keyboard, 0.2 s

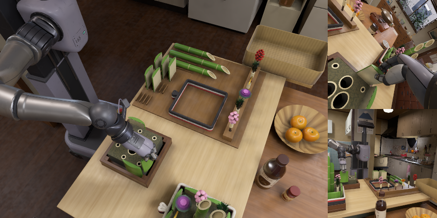R -81 698 307, 3 100 1, 89 -3 -46, 7, tips 12 30 104, 19 49 105, 5 49 105, -9 36 47. Base. Camera 851, -4 83 56, 100 4 0

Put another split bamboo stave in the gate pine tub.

> a1 f4 w1 x7
